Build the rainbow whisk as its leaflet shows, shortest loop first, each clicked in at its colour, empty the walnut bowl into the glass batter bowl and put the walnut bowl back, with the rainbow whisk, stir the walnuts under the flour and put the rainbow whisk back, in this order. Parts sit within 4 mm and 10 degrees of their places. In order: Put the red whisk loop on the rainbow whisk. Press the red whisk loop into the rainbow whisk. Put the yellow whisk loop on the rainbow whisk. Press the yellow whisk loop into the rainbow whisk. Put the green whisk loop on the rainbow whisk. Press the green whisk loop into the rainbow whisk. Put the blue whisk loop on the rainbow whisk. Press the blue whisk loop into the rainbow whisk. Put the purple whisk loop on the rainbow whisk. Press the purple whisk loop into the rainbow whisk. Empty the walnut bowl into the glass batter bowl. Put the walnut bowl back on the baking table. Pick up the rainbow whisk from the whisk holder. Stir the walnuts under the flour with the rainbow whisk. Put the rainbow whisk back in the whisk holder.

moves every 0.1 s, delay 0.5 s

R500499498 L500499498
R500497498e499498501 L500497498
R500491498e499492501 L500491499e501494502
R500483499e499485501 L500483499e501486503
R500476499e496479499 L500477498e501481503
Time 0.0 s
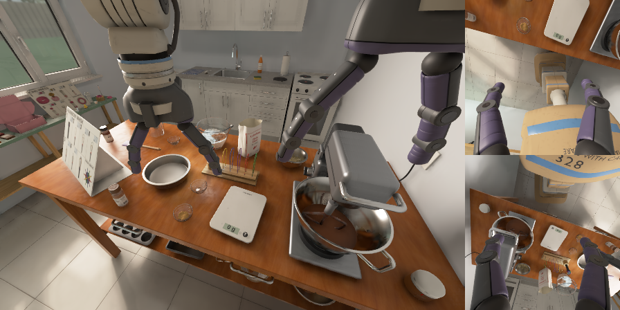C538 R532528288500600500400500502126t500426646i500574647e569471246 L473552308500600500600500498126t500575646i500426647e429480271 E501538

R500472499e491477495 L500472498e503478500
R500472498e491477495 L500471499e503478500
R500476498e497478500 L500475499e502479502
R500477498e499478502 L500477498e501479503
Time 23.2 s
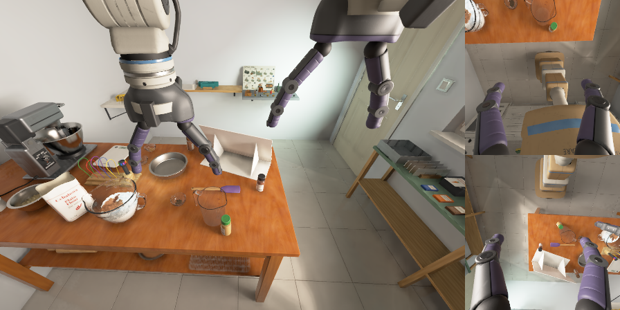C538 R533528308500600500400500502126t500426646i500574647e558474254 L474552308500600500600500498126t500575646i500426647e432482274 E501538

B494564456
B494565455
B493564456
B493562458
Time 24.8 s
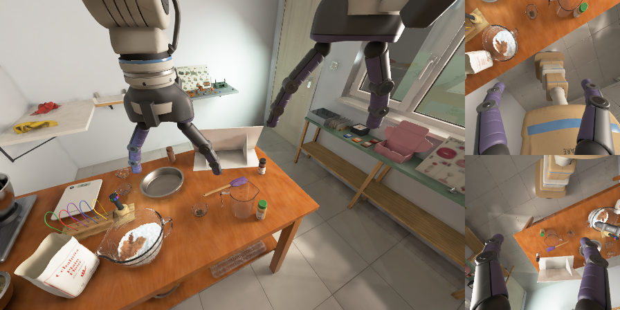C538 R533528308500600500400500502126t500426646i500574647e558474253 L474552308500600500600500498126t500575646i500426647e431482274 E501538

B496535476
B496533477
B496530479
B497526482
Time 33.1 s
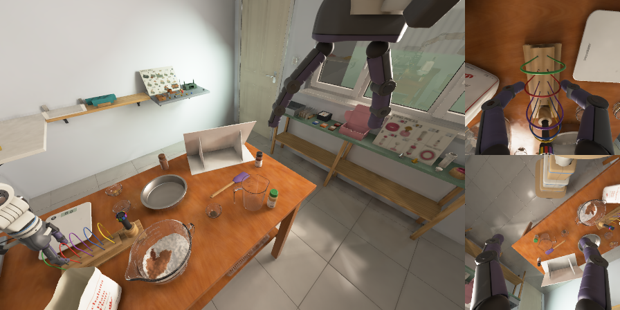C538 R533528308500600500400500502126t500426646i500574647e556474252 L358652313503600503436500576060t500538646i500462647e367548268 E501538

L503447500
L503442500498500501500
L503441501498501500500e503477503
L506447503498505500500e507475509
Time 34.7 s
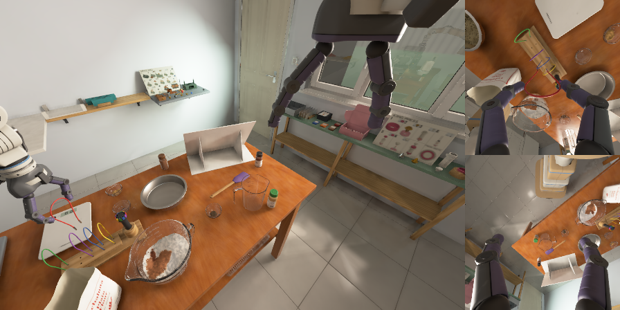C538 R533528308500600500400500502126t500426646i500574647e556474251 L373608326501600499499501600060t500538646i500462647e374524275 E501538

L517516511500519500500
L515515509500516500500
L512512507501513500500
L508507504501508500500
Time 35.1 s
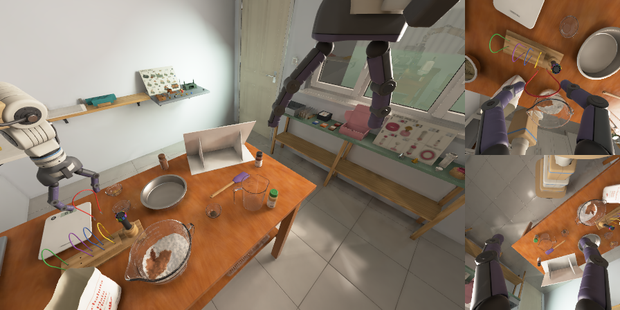C538 R533528308500600500400500502126t500426646i500574647e556474251 L384609335501600498548501588060t500538646i500462647e383523284 E501538

hold
hold
hold
L501499499e502508503
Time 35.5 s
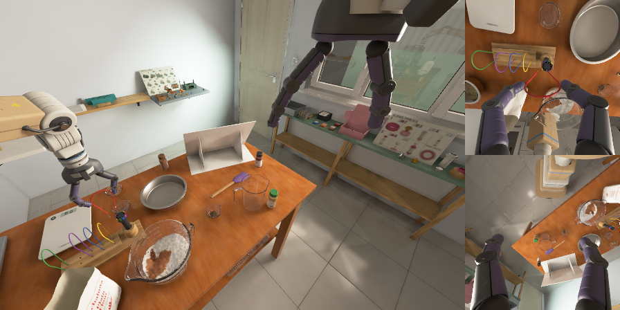C538 R533528308500600500400500502126t500426646i500574647e556474251 L391616341501600497571501570060t500538646i500462647e391526291 E501538

L502500500
L502502500
L502502499
L501502498
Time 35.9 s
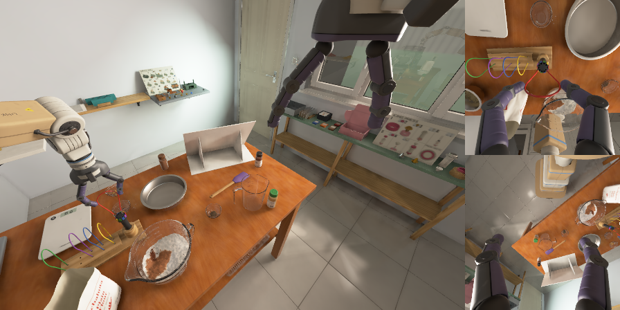C538 R533528307500600500400500502126t500426646i500574647e556474251 L392618343501600498576501565060t500538646i500462647e392528292 E501538

L501502498
L501501498
hold
hold
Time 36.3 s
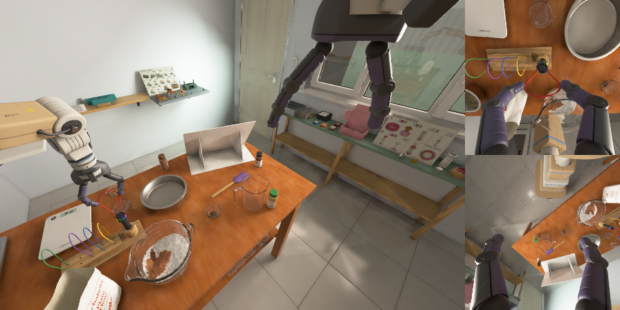C538 R533528308500600500400500502126t500426646i500574647e556474251 L392619343501600498576501565060t500538646i500462647e392530292 E501538

L502500498
L502502498
L501503498
L501503498t500498500
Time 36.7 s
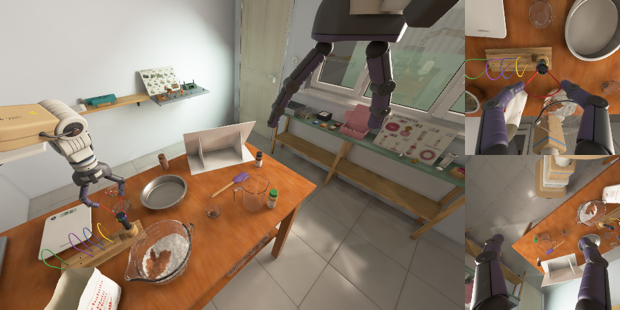C538 R533528308500600500400500502126t500426646i500574647e556474251 L392621343501600498576501565060t500538646i500462647e392531293 E501538

Lt500499500i500501500
Lt500501500i500499500
Lt500503500i500497500
Lt500505500i500495500
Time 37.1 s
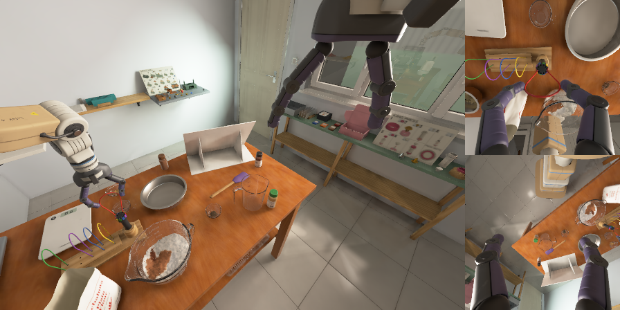C538 R533528308500600500400500502126t500426646i500574647e556474251 L392621343501600498576501565060t500538646i500462647e392531293 E501538

Lt500508500i500492500
Lt500506500i500494500
Lt500503500
L501500498
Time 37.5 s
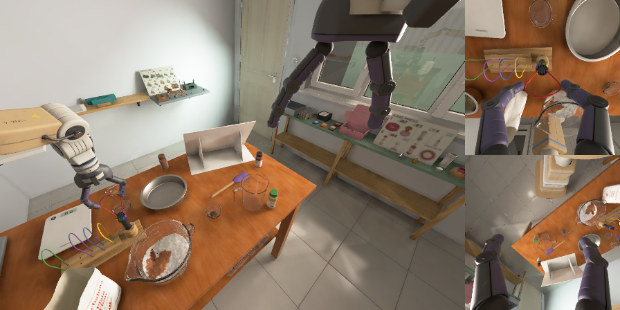C538 R533528308500600500400500502126t500426646i500574647e556474251 L392623343501600498576501565062t500539646i500461647e392532293 E501538

L501507498501500500500
L502516497
L502525497502500501500e499523501
L501529497
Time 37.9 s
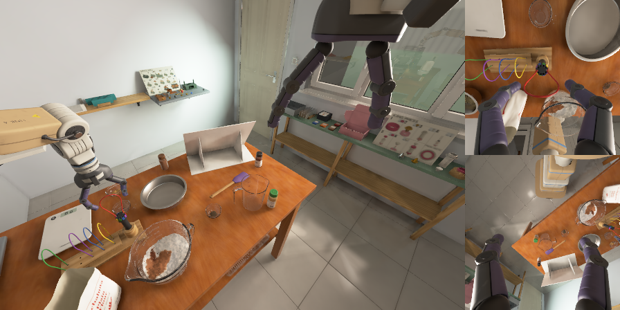C538 R533528308500600500400500502126t500426646i500574647e556474251 L392623343501600498576501565076t500547646i500454647e392532293 E501538

L500526496
L502519497
L502509497
hold
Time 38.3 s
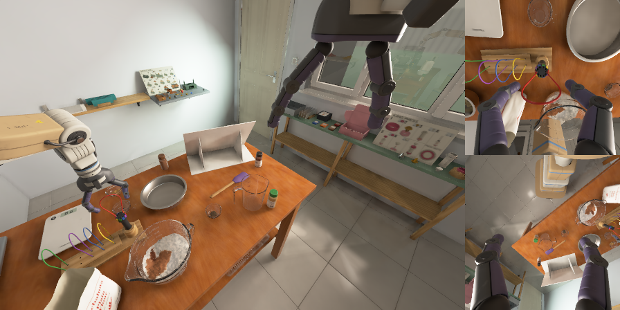C538 R533528308500600500400500502126t500426646i500574647e556474251 L393628343501600499576500565077t500547646i500454647e392534293 E501538

L501498498
hold
L501499498
L501500498
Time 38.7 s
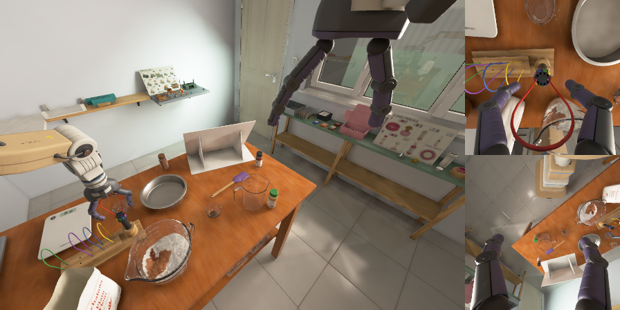C538 R533527308500600500400500502126t500426646i500574647e556474251 L393637343500600500576500565077t500547646i500454647e392541293 E501538

L501502498
L502503498
L502503498
L501504498
L500506498
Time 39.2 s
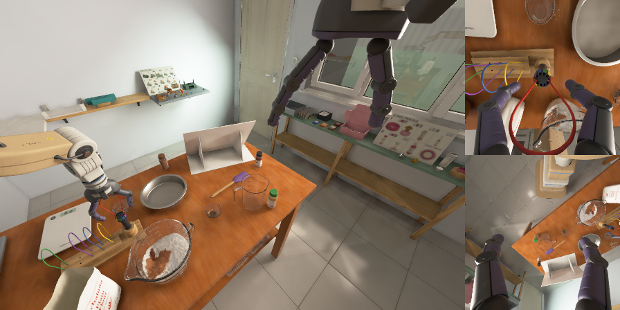C538 R533527308500600500400500502126t500426646i500574647e555474251 L392638343500600500576500565077t500547646i500454647e391542293 E501538

L500508497
L500509497
hold
L500499499500500500500
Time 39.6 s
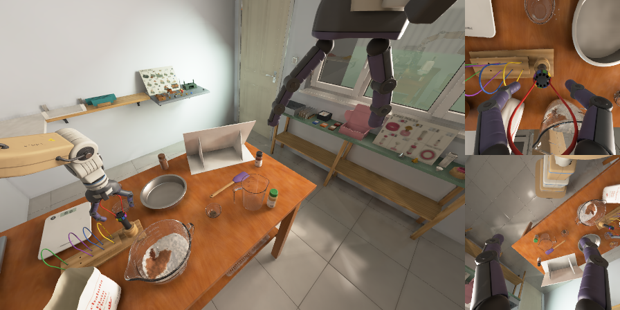C538 R533527308500600500400500502126t500426646i500574647e555474251 L392639343500600501576500565077t500547646i500454647e392543294 E501538

L500499497
hold
L501500497
hold
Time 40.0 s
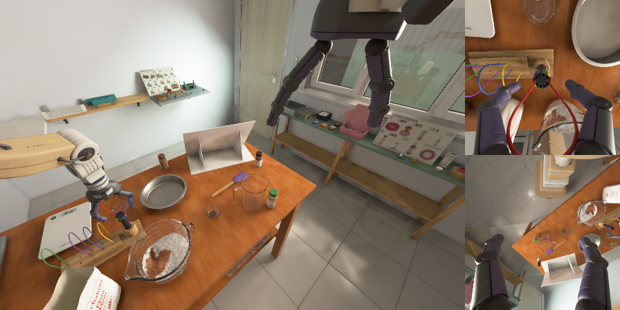C538 R533527308500600500400500502126t500426646i500574647e554474252 L392639344500600501576500565077t500547646i500454647e392544294 E501538

hold
hold
L501490497499495500500t500499500i500501500
L501478496499490500500
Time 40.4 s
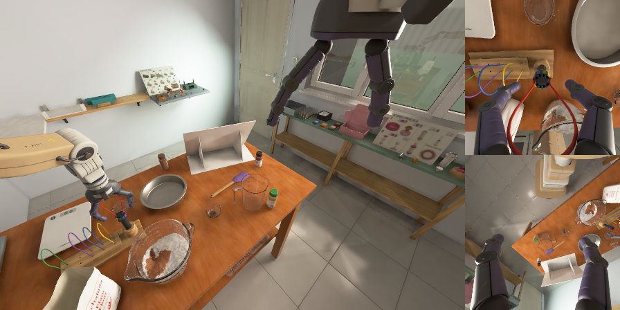C538 R533527308500600500400500502126t500426646i500574647e555474251 L392639343500600501576499565077t500547646i500454647e392543293 E501538

L501462497500483500500
L501451497500477500500
L500444496500472500500
L498447494499468499500e499473495
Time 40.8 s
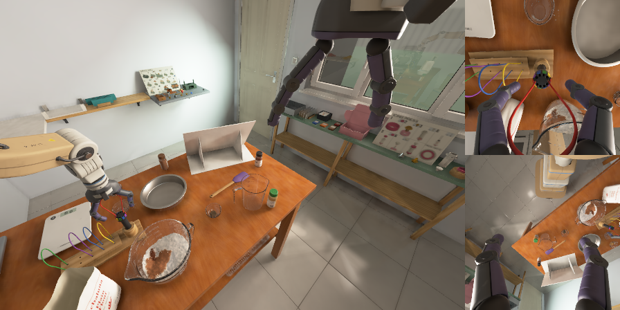C538 R533527308500600500400500502126t500426646i500574647e555474251 L392639343500600501576499565077t500547646i500454647e392543294 E501538

L492462490499463496500e493477490
L486480486500459493500e484489485
L482492482500457492500e476500479
L482496481500457492500e474502475
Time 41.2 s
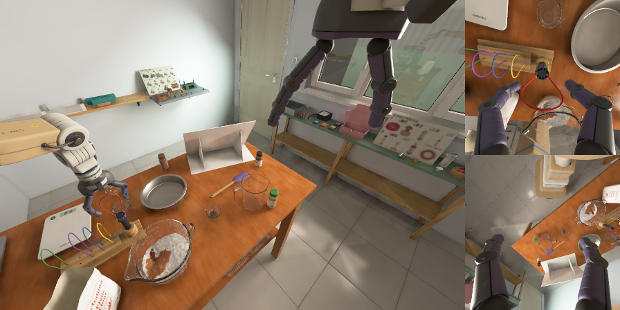C538 R533527307500600500400500502126t500426646i500574647e556474251 L392626343500600501560499580075t500546646i500454647e389536291 E501538

L482499481501457492500
L484503482501459492500
L487518485500467493500
L492534490500478495500
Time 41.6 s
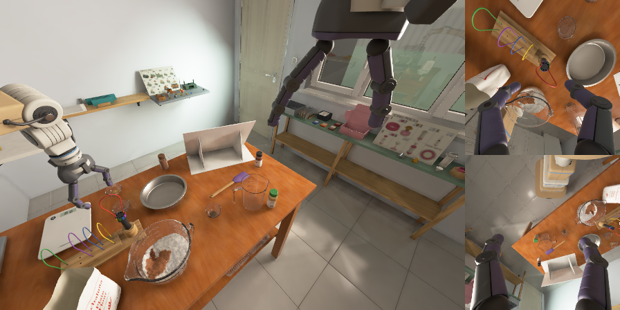C538 R533527308500600500400500502126t500426646i500574647e555474251 L388610340505600502511497599075t500546646i500454647e383527285 E501538

L497545494500488498500
L499546497
L501536499
L501525498
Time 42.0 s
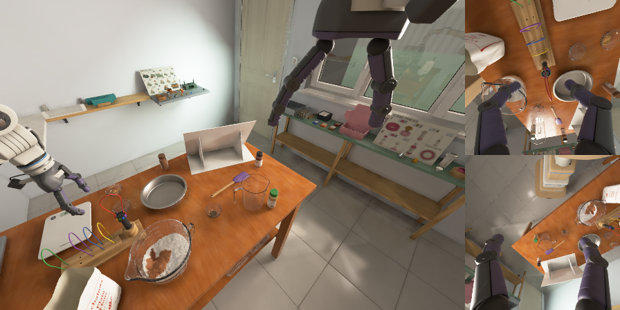C538 R533527308500600500400500502126t500426646i500574647e556474251 L381611333513599509452498588075t500546646i500454647e372530274 E501538

L501512498
hold
hold
L502498498
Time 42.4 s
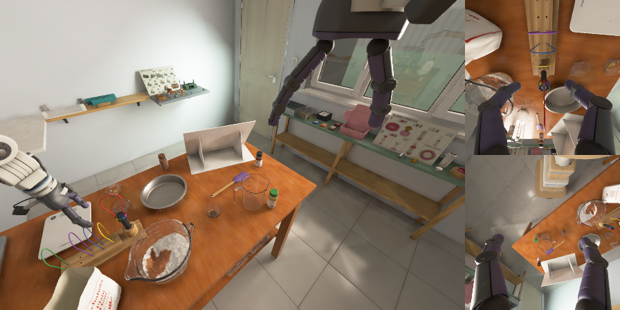C538 R533527308500600500400500502126t500426646i500574647e556474251 L379627331515598511435501576075t500546646i500454647e369539272 E501538

hold
hold
L501508499
L501518500501500500500
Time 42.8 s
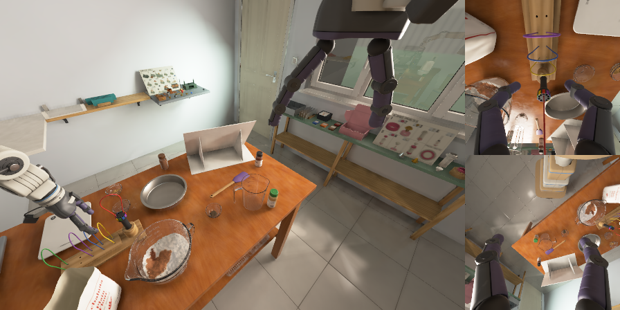C538 R533527308500600500400500502126t500426646i500574647e556474251 L379635331515598512435501576075t500546646i500454647e370542272 E501538

L501525500
L502527499
L502524499
L501518499
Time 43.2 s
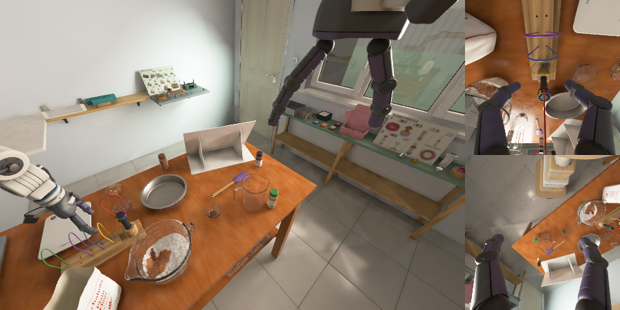C538 R533527308500600500400500502126t500426646i500574647e556474251 L379635331515598512435501576075t500546646i500454647e370542272 E501538

L501510498
hold
hold
hold
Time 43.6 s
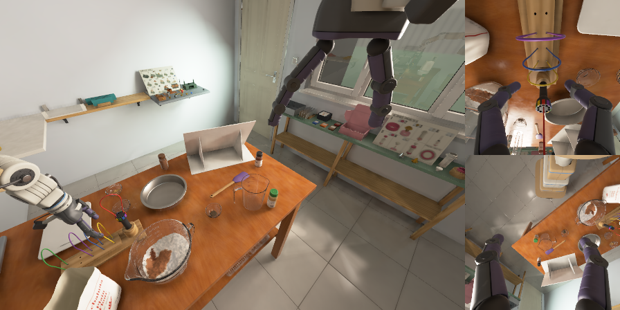C538 R533527308500600500400500502126t500426646i500574647e556474251 L379645331515598512435501576075t500546646i500454647e372547275 E501538

L501498499t500495500i500506500
Lt500489500i500512500
Lt500489500
Lt500498500i500504500
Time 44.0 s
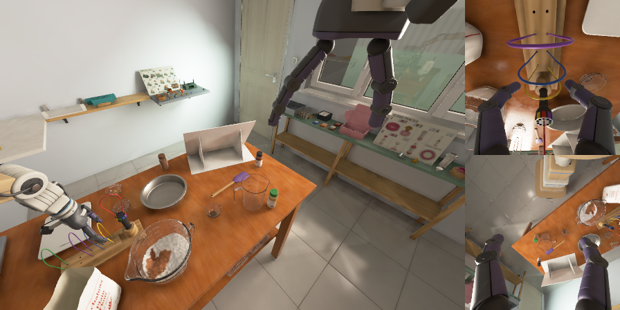C538 R533527308500600500400500502126t500426646i500574647e556474251 L379651331515598513435500576075t500546646i500454647e373550276 E501538

Lt500499499i500503499
hold
Lt500497500
Li500503500
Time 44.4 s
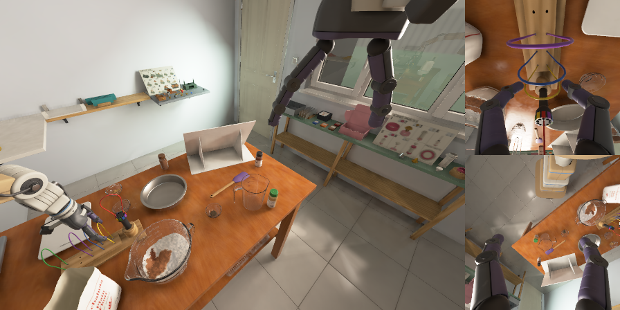C538 R533527308500600500400500502126t500426646i500574647e556474251 L379650331515598513435500576061t500539646i500462647e373550276 E501538

hold
hold
L501490498
L501482498
L501473498500501501500
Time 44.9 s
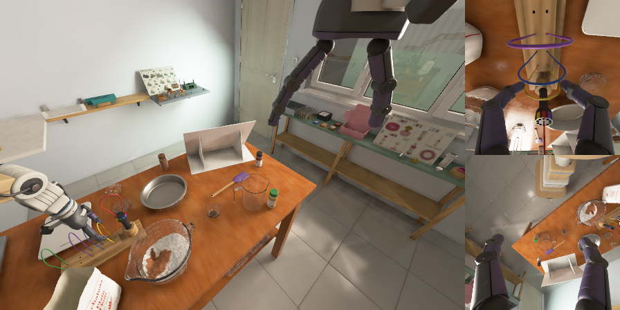C538 R533527308500600500400500502126t500426646i500574647e556474251 L379650331515598513435500576060t500539646i500462646e373550276 E501538

L502467499
L502456500499500501500
L502447499
L503439500498500501500
L503438500498500501500
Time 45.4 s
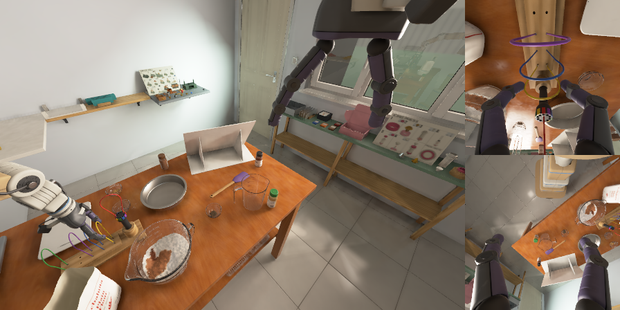C538 R533527308500600500400500502126t500426646i500574647e556474251 L379647331515598513435500576060t500538646i500462647e372548275 E501538

L504436500498500501500e508466505
L504437500498501501500e512461507
L504440500498502502500e516459508
L505444501498505502500e521459510
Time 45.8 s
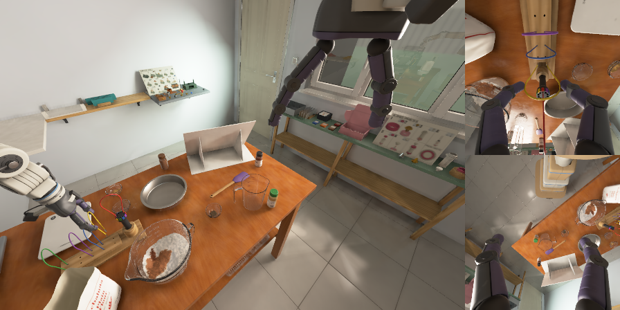C538 R533527308500600500400500502126t500426646i500574647e556474251 L379630331514598513435499576060t500538646i500462647e369540272 E501538

L508458504498515501500e525465513
L511473508499526501500
L514486511500533500500
L517492512500536500500
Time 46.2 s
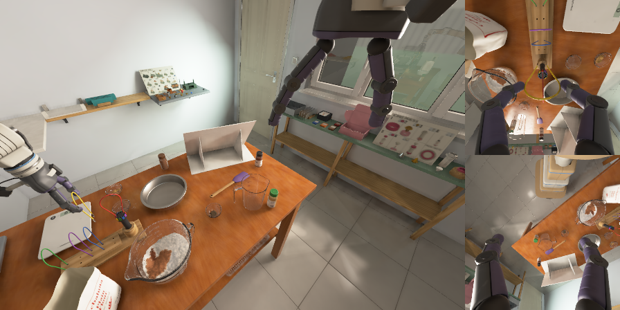C538 R533527308500600500400500502126t500426646i500574647e556474251 L380605332512599511436499577060t500538646i500462647e371527271 E501538

L519496514500537500500
L520498514500536501500
L518499512500530501500
L514499508500522500500e532514525
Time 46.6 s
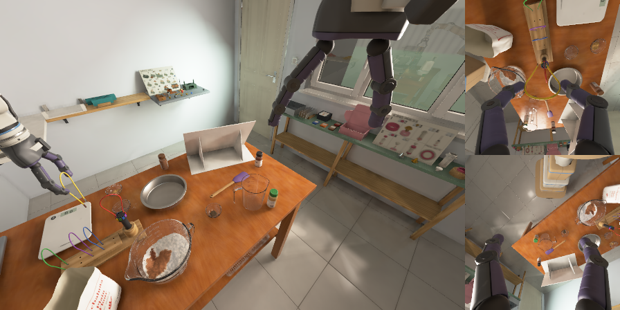C538 R533527308500600500400500502126t500426646i500574647e555474252 L382588334512599507453500588060t500538646i500462647e379514275 E501538

L508499503501512500500e519514517
Le508508508
hold
hold
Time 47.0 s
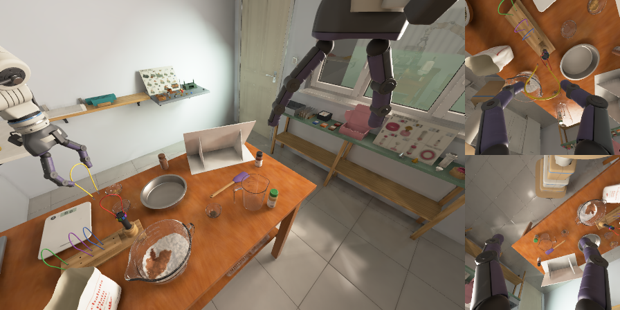C538 R533527308500600500400500502126t500426646i500574647e556474251 L389586340514599499503500600060t500538646i500462647e393511286 E501538

L503499497
hold
L502502497
L501507496500499499500
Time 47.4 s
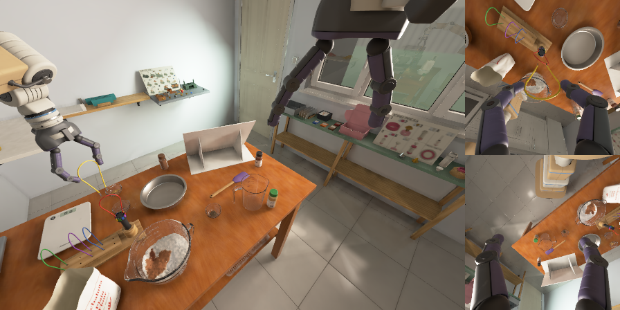C538 R533527307500600500400500502126t500426646i500574647e555474251 L392586343514599497524500597060t500538646i500462647e400515292 E501538

L501511495e493505499
L501513496500500499500e493504498
L502515497
L502519497
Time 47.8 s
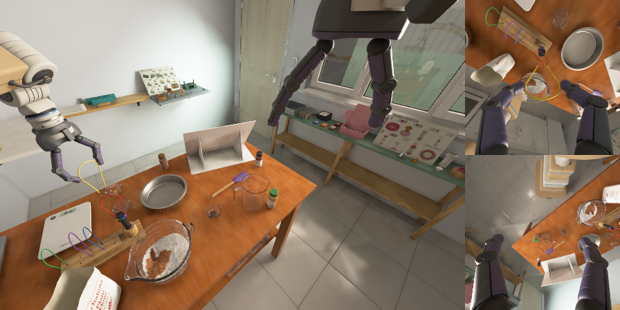C538 R533527308500600500400500502126t500426646i500574647e555474251 L392586343513599497524500597060t500538646i500462647e400515292 E501538

L502525498
L502531498
L502534498
L501534498
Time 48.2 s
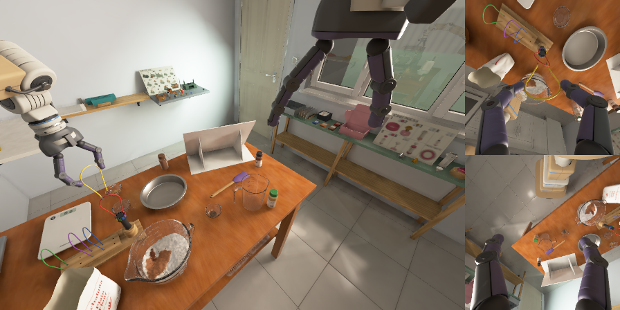C538 R533527308500600500400500502126t500426646i500574647e555474251 L392591343515599497523500597060t500538646i500462647e397516291 E501538

L501530497
L501525497
L502515498
L502505498
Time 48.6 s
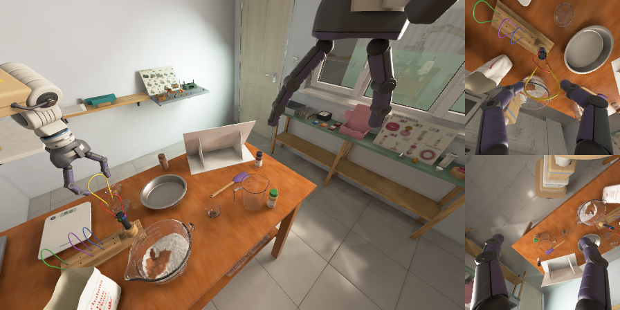C538 R533527308500600500400500502126t500426646i500574647e555474251 L392602342515599496523500597060t500538646i500462647e393522291 E501538

hold
hold
hold
L501500499
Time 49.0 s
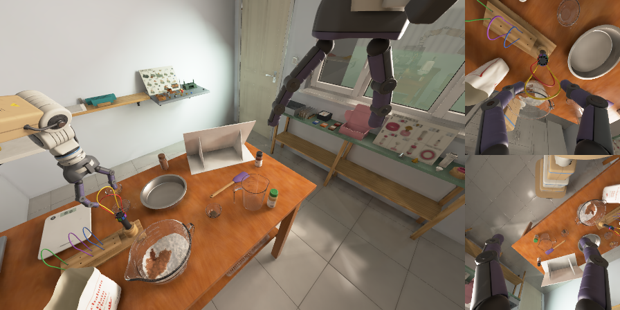C538 R533527308500600500400500502126t500426646i500574647e556474251 L392615342515599496523500597060t500538646i500462647e391529291 E501538

L500501500
L501502500
L501503498
hold
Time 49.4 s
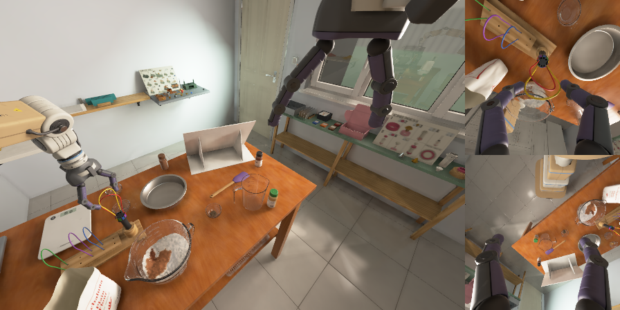C538 R533527308500600500400500502126t500426646i500574647e555474251 L392617342515599497523500597060t500538646i500462647e390530291 E501538

hold
L502498498
hold
L502499498
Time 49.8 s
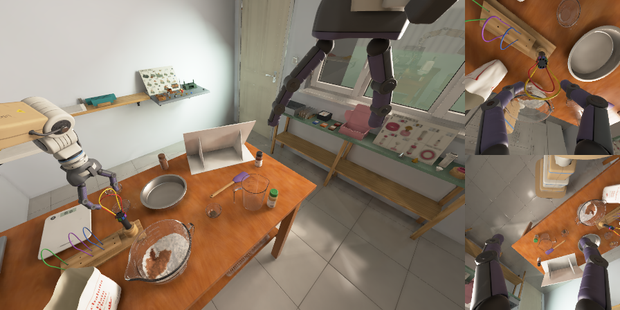C538 R533527308500600500400500502126t500426646i500574647e555474251 L392618343515599497523500597060t500538646i500462647e391531292 E501538

L502502498
L501505498i500503500
L501503497t500499500i500501500
Lt500501500i500499500
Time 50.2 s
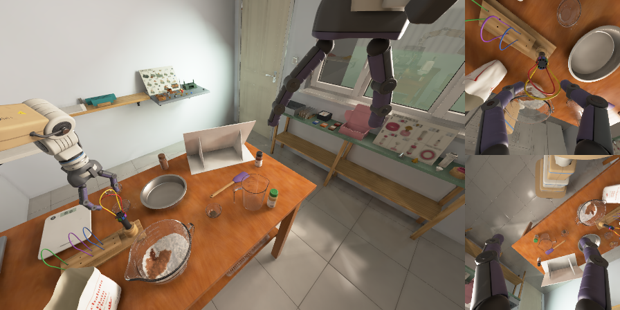C538 R533527308500600500400500502126t500426646i500574647e555474251 L392619343515599497523500597060t500538646i500462647e391531292 E501538

Lt500504500i500497500
Lt500506500i500495500
Lt500508500i500492500
Lt500505500i500494500
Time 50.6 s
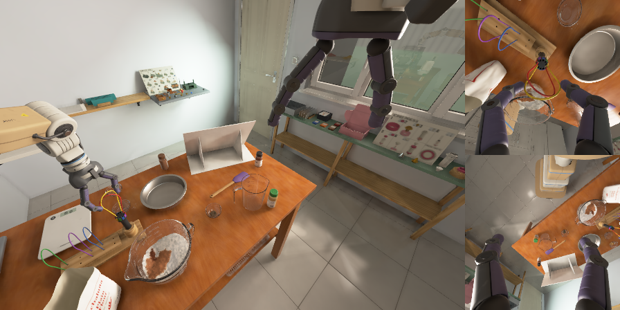C538 R533527308500600500400500502126t500426646i500574647e555474251 L392621343515599497523500597060t500538646i500462647e391532292 E501538

hold
L502500498500500501500
L502507498501500504500
L503515498502500508500
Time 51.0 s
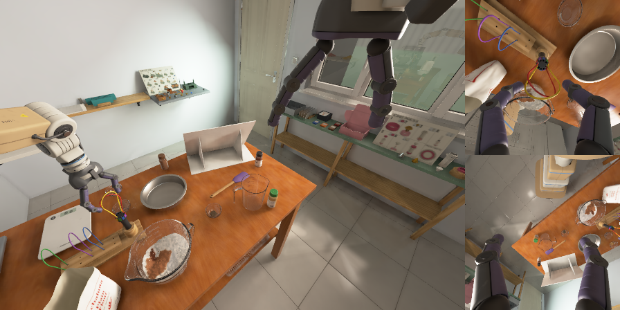C538 R533527308500600500400500502126t500426646i500574647e555474251 L392621343515599497523500597069t500543646i500458647e391532292 E501538

L503524497502500510500e501517503
L503528497502500509500e503523504
L503526497502500506500
L502518498
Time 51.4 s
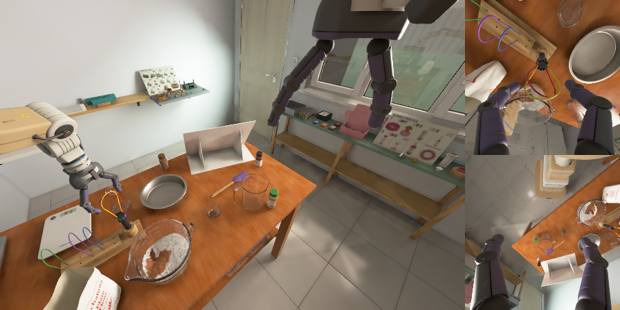C538 R533527308500600500400500502126t500426646i500574647e555474251 L392621343514599497523500597077t500547646i500454647e391533292 E501538

L502509498
hold
hold
L501498498
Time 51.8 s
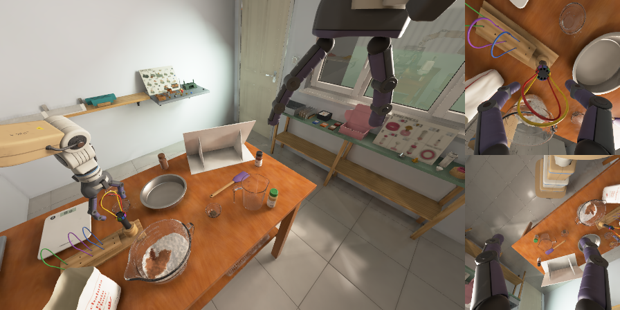C538 R533527308500600500400500502126t500426646i500574647e555474251 L392632343502600499523500597077t500547646i500454647e391538293 E501538

L501499498
L501501498
L501502498
L501502498
L501503498
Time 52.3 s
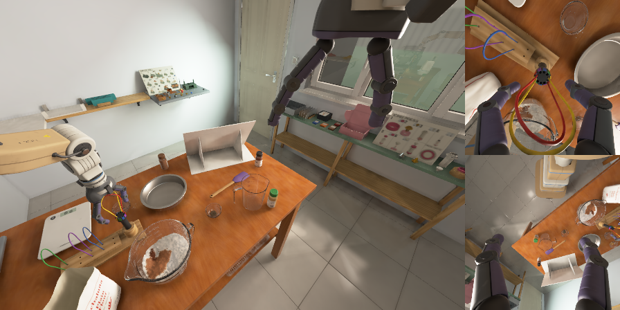C538 R533527308500600500400500502126t500426646i500574647e555474251 L393636343501600500523500597077t500547646i500454647e391541293 E501538

L502504498
L501506498
L501508498
L500509497
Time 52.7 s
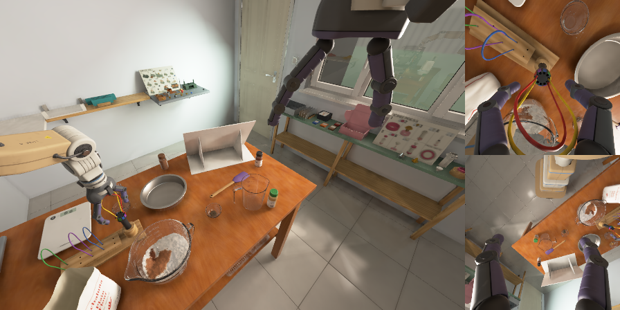C538 R533527308500600500400500502126t500426646i500574647e555474251 L392637343501600500523500597077t500547646i500454647e391542293 E501538

hold
L500499499500500500500
L500499498
hold
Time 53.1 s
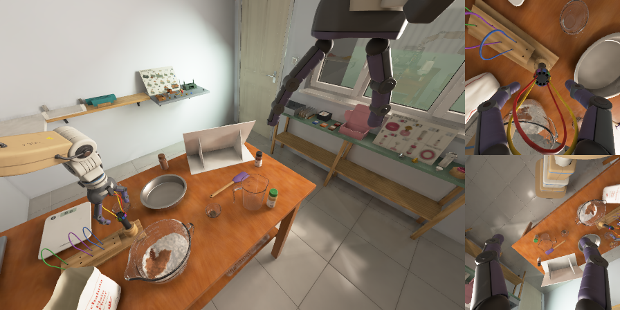C538 R533527308500600500400500502126t500426646i500574647e554474252 L392637343501600501523499597077t500547646i500454647e391543294 E501538

hold
hold
hold
hold
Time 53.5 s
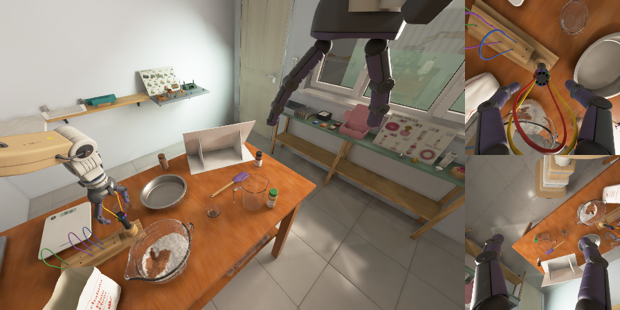C538 R533527308500600500400500502126t500426646i500574647e554474252 L392637344501600501523499597077t500547646i500454647e391543294 E501538

L501499497t500499500i500501500
L501490497499497500500
L501478497499494500500
L502462498500490500500
